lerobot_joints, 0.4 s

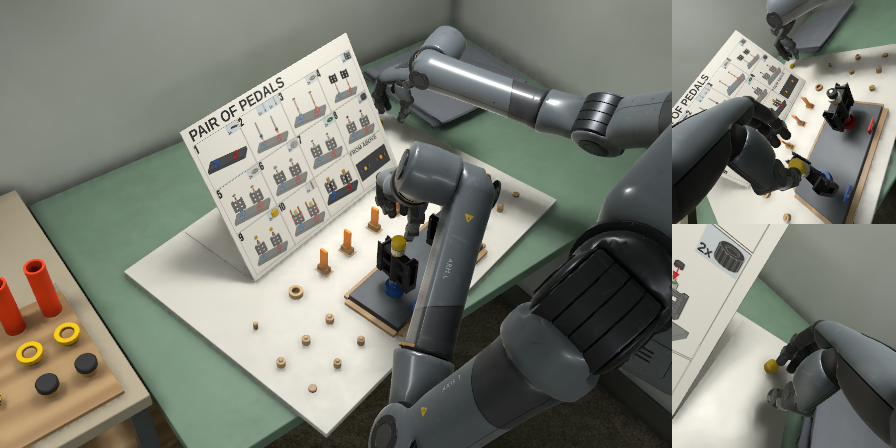R joints 38 26 -15 56 23 -55 18, 737 -342 72, 0 0 -100, 99 -11 0, 33, tips 17 22 123, 26 72 125, 6 72 124, -13 40 66. L joints 18 28 -43 134 20 -89 28, 444 16 195, 0 0 -100, -82 57 0, 40, tips 17 -19 123, 26 -75 124, 6 -75 124, -13 -40 66. Torso joints 719. Base. Camera -34 740 1045, 46 -54 -71, -76 -66 0
{"right_j1.pos": 38.5, "right_j2.pos": 25.8, "right_j3.pos": -14.9, "right_j4.pos": 56.2, "right_j5.pos": 22.7, "right_j6.pos": -54.8, "right_j7.pos": 17.6, "right_grip.pos": 34, "right_thumb_x.pos": 17.0, "right_thumb_y.pos": 22.2, "right_thumb_z.pos": 123.2, "right_index_x.pos": 25.8, "right_index_y.pos": 71.8, "right_index_z.pos": 124.6, "right_middle_x.pos": 5.6, "right_middle_y.pos": 71.5, "right_middle_z.pos": 124.2, "right_ring_x.pos": -13.1, "right_ring_y.pos": 40.2, "right_ring_z.pos": 66.3, "left_j1.pos": 18.4, "left_j2.pos": 28.1, "left_j3.pos": -43.0, "left_j4.pos": 133.7, "left_j5.pos": 19.6, "left_j6.pos": -88.8, "left_j7.pos": 28.3, "left_grip.pos": 42, "left_thumb_x.pos": 16.6, "left_thumb_y.pos": -18.7, "left_thumb_z.pos": 123.1, "left_index_x.pos": 26.1, "left_index_y.pos": -75.4, "left_index_z.pos": 124.5, "left_middle_x.pos": 5.6, "left_middle_y.pos": -74.8, "left_middle_z.pos": 124.4, "left_ring_x.pos": -13.1, "left_ring_y.pos": -40.3, "left_ring_z.pos": 66.5, "t1.pos": 718.7, "forward.pos": 0.0, "left.pos": 0.0, "turn_left.pos": 0.0}

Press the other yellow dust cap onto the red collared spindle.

{"right_j1.pos": 39.8, "right_j2.pos": 25.5, "right_j3.pos": -15.3, "right_j4.pos": 53.6, "right_j5.pos": 23.1, "right_j6.pos": -53.8, "right_j7.pos": 17.2, "right_grip.pos": 34, "right_thumb_x.pos": 16.9, "right_thumb_y.pos": 22.3, "right_thumb_z.pos": 123.2, "right_index_x.pos": 25.8, "right_index_y.pos": 72.2, "right_index_z.pos": 124.5, "right_middle_x.pos": 5.6, "right_middle_y.pos": 72.0, "right_middle_z.pos": 124.1, "right_ring_x.pos": -13.3, "right_ring_y.pos": 39.9, "right_ring_z.pos": 66.2, "left_j1.pos": 18.7, "left_j2.pos": 28.0, "left_j3.pos": -42.6, "left_j4.pos": 132.8, "left_j5.pos": 20.3, "left_j6.pos": -88.3, "left_j7.pos": 28.0, "left_grip.pos": 42, "left_thumb_x.pos": 16.7, "left_thumb_y.pos": -18.6, "left_thumb_z.pos": 123.1, "left_index_x.pos": 26.4, "left_index_y.pos": -75.6, "left_index_z.pos": 124.0, "left_middle_x.pos": 5.6, "left_middle_y.pos": -74.9, "left_middle_z.pos": 124.3, "left_ring_x.pos": -13.3, "left_ring_y.pos": -40.3, "left_ring_z.pos": 66.7, "t1.pos": 718.7, "forward.pos": 22.9, "left.pos": 0.0, "turn_left.pos": 0.0}
